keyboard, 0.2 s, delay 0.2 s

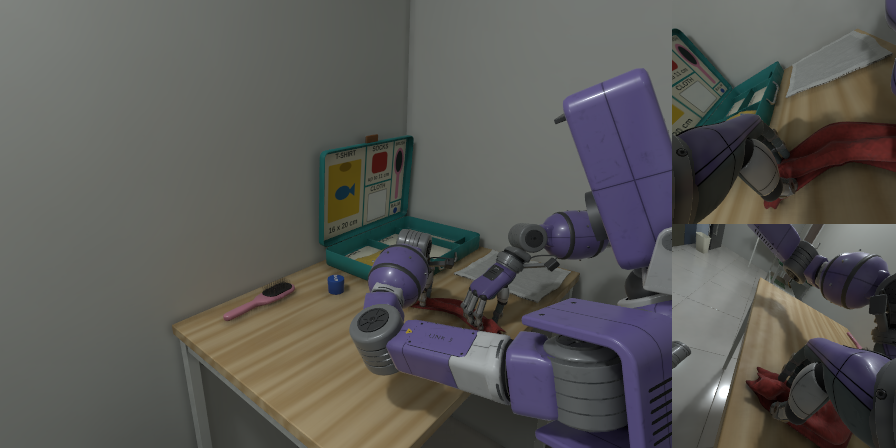R 345 561 882, -3 100 -1, -92 -3 -38, 31, tips 15 24 124, 21 70 125, 4 70 125, -13 70 122. L 220 560 1003, 2 100 3, -33 4 -94, 30, tips 15 -24 124, 21 -70 125, 4 -70 125, -12 -70 122. Base. Camera 581, -1 33 94, 100 2 0

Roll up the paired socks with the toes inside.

R> r9 z8 thumb 0 -1 0 index 0 2 0 middle 0 2 0 ring 0 2 0 L> r9 z9 thumb 0 1 0 index 0 -2 0 middle 0 -1 0 ring 0 -1 0
